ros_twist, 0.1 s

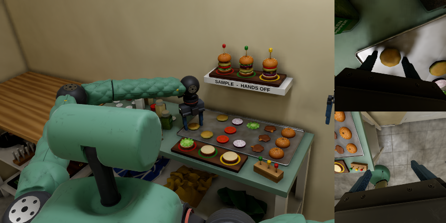R 547 -595 237, 0 0 -100, -26 -97 0, 110. L 855 -41 18, 0 0 -100, 53 -85 0, 68. Camera -365 -278 817, 83 24 -49, 21 -97 -12

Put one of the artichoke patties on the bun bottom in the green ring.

right_twist: {linear: {x: 0.000, y: 0.000, z: 0.000}, angular: {x: 0.00, y: 0.00, z: 0.00}}
right_gripper: {position: 0.110}
left_twist: {linear: {x: 0.006, y: 0.000, z: 0.003}, angular: {x: 0.01, y: 0.01, z: 0.08}}
left_gripper: {position: 0.049}
